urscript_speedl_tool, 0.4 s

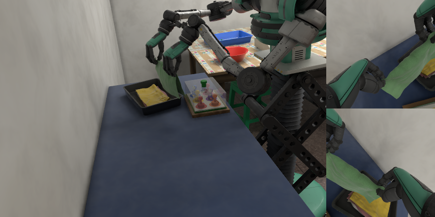R -75 384 1296, -3 100 -5, -89 -5 -45, 0, tips 16 41 123, 21 54 125, 4 57 125, -12 51 122, -27 53 109. L -3 386 1115, -4 100 4, 97 3 24, 0, tips 16 -40 124, 21 -53 125, 5 -52 124, -13 -47 121, -28 -49 109. Base. Camera 608, -5 44 90, 99 11 0

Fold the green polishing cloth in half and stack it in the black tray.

speedl(in_tool([0.000, 0.000, 0.000, 0.01, 0.00, 0.00]), a=5) # right
rq_move(254) # right
set_thumb([0.000, 0.000, 0.000]) # right
set_index([0.000, 0.000, 0.000]) # right
set_middle([0.000, 0.000, 0.000]) # right
set_ring([0.000, 0.000, 0.000]) # right
set_little([0.000, 0.000, 0.000]) # right
speedl(in_tool([0.000, 0.000, 0.000, 0.00, 0.00, 0.00]), a=5) # left
rq_move(255) # left
set_thumb([0.000, 0.000, 0.000]) # left
set_index([0.000, 0.000, 0.000]) # left
set_middle([0.000, 0.000, 0.000]) # left
set_ring([0.000, 0.000, 0.000]) # left
set_little([0.000, 0.000, 0.000]) # left
set_base([-0.008, -0.222, -0.001])
